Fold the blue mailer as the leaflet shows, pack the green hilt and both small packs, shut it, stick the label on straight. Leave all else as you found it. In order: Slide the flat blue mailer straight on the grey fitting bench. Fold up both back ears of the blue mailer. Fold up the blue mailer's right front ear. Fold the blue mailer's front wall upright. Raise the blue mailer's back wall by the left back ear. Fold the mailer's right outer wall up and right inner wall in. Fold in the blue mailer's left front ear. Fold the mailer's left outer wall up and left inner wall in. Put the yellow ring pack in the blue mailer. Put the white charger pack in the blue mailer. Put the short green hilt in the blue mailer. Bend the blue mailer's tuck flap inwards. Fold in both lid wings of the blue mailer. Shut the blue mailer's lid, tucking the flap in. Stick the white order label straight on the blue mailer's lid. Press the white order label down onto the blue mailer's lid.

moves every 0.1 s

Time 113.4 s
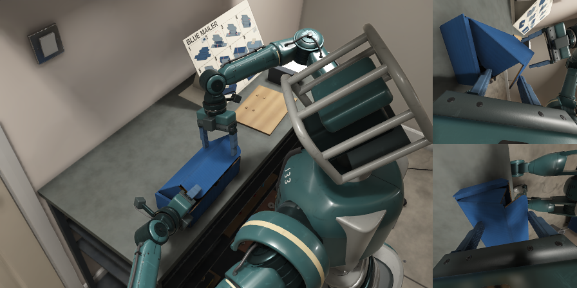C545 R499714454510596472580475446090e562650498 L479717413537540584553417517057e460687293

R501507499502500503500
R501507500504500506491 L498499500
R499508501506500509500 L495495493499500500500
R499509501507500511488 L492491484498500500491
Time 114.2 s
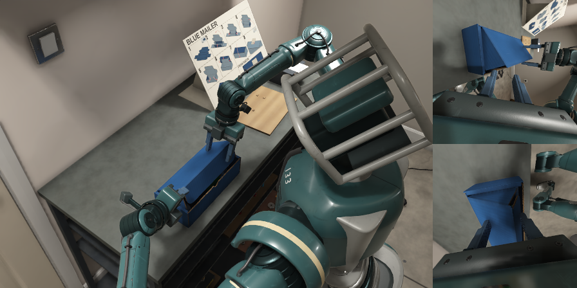C545 R498719454484598490583508444063e568648500 L472707406534556575553422534030e462679289

L496486520483497501500e474499537
R500503501501500501500 L505495526483497501482
R500504501502500502500 L511501527484496501500
R501505501503500505503 L514505526484496501489
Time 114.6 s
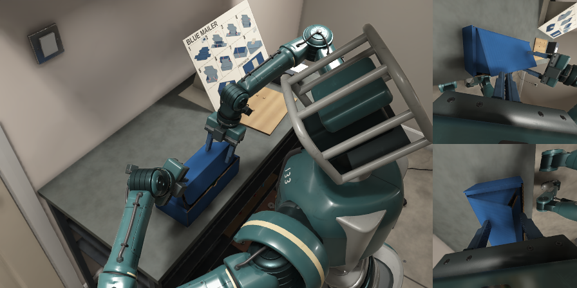C545 R498720455480598493582513445064e569648500 L475705417530574560552434555000e451679309

R503507500505500507500 L515510526483496501500
R503510498505500508500 L514514525483497501500
R504512495504499506500e503532509 L510517519485497501500
R504512498503500504500e504560513 L506517513489498501500
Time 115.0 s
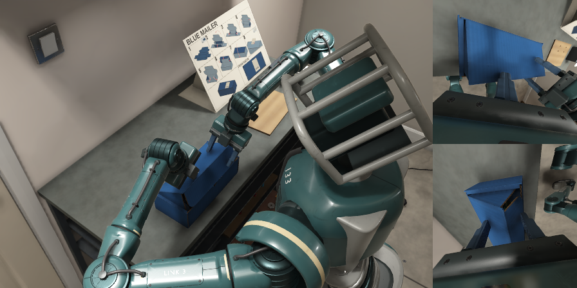C545 R499721453469595500580526447067e571652502 L480711427526587542550451571000e445677332

R503511503e504547508 L503511507494499500500
R502511502500501500500
hold
hold
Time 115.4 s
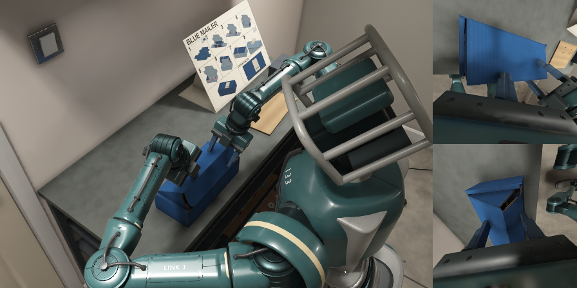C545 R499721453467595501580528446067e572663504 L480712427525588539550453573000e445677336

R501507501 L501503501500500500500
R501504501 L500499500
R499500501499500498500 L500495500
R498497502498500497500 L501492499
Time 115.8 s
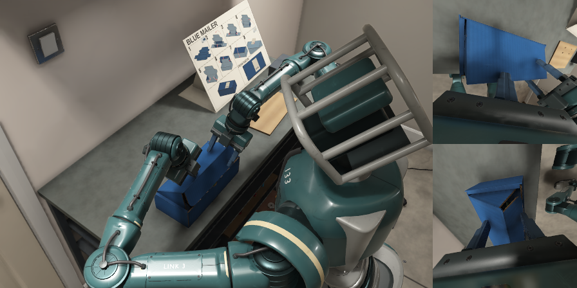C545 R499720453469595500580526446066e572663504 L480710427525589539550454573000e445676336

R497497502 L500494499
R497499502500500500503
R498500502500500500500
L500500500
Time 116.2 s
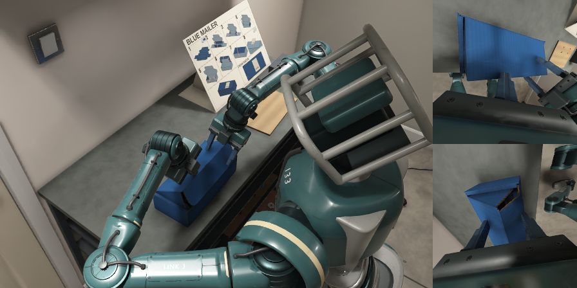C545 R498719454470595499581525446069e571663503 L480709427525589539550454573000e445675336

R499501501500501500497
R500501501500501500490
R500501500500500500490
R501502500500500500495
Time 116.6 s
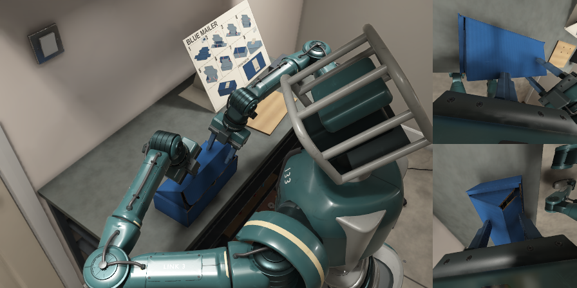C545 R498719454470595500580525446060e571663503 L480709427525588539550453573000e445675336

hold
hold
hold
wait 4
R501503499500499501495 L499501501
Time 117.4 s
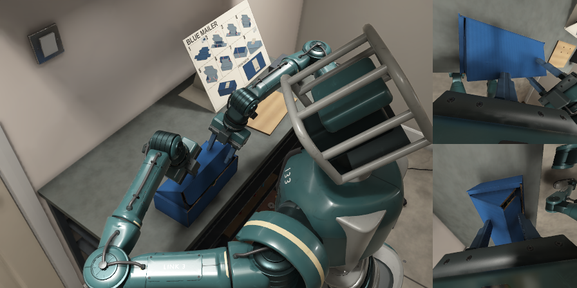C545 R498719454469595500580526446057e571663503 L480709427525588539550453573000e445675336

R501504499501499502500 L498501502
R502506498503500503500e501515502 L498502502
R503508499503500504500e501526501 L498503502
R502507499502500503500e503526501 L497503503e500501502
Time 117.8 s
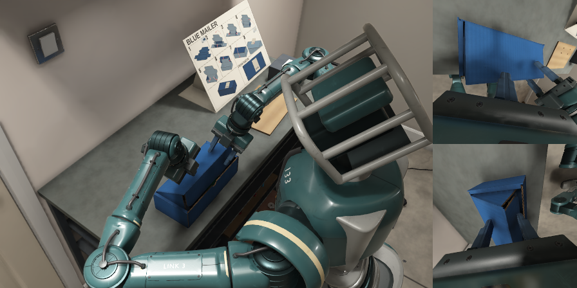C545 R498721454463593504578534447053e572668504 L479710428525588539550453573000e445676336

R502506500502500502500e503522501 L497503503e500501502
R501505500501500501500e501514500 L497504503e500500501
L497503502
L498502502
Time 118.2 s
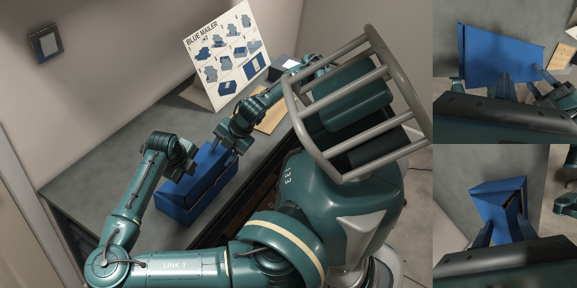C545 R499721454461592506577536448052e573674504 L478711429525589539550453573000e445676337

L498502502
hold
hold
hold
L502503499
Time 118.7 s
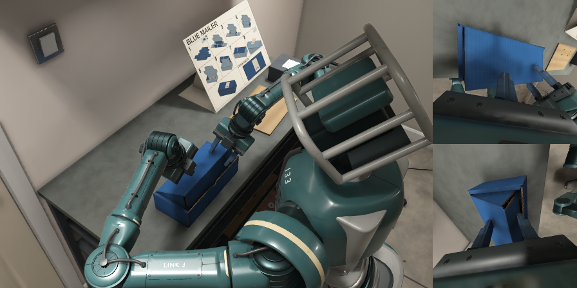C545 R499721454461592506577536448052e573674504 L477712430525589539550453573000e445676337

L505505498
L506507497
L507508496500501500500
L506508496
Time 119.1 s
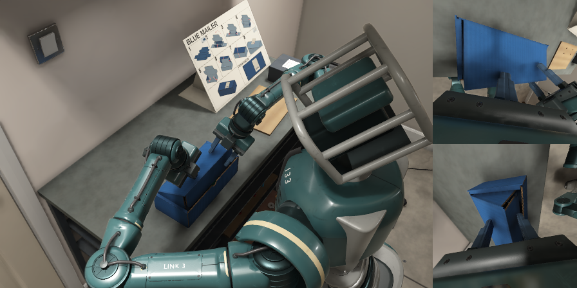C545 R499722454461592506577536448053e573674504 L480714428525588539550453573000e445677336

L506507496
hold
R500500501500501500514
hold
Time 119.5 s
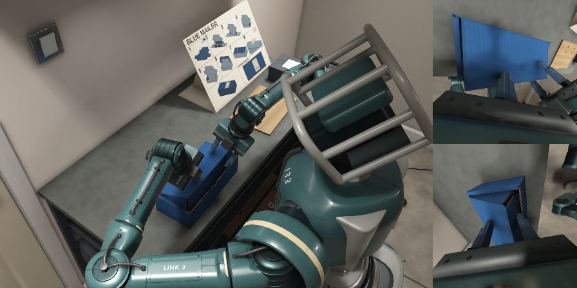C545 R499722453461592505578536448054e572674504 L481716427526588539550453573000e445678336

L501502499
hold
R500497500 L501502500499501500500
R500486501 L502506499498500501500
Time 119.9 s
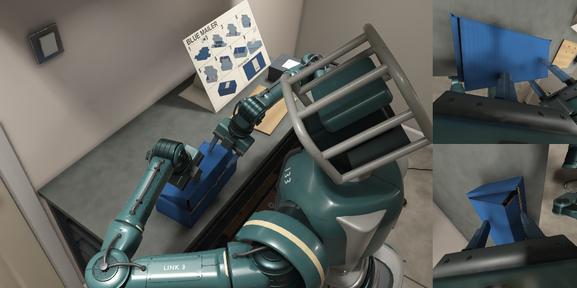C545 R499722454461592506577536448066e572674504 L482716427526589538551454573000e445678336

R502473502 L503510498497500502500
R508465507 L503514498495500503500
R513463512 L503518498494500503500
R517470516 L502520499495500504500
